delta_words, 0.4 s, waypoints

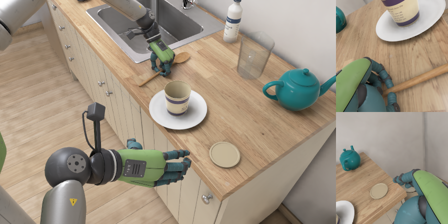R -17 524 360, 23 64 73, 95 1 -30, 96, tips 15 -18 120, 21 108 123, 4 112 122, -13 113 118, -28 110 98. L -28 726 854, -10 99 -10, -79 -1 61, 0, tips 17 -36 105, 19 -56 107, 6 -44 63, -10 -41 57, -22 -41 51. Camera 1630, 0 74 67, 100 0 0

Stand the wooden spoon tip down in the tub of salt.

R right 0 close 1t500500500i501503498m500500500r500499500l500500500 L up 24 away 1 tipnear 2 ccw 1t503487494i502513493m500499500r500498499l500500500
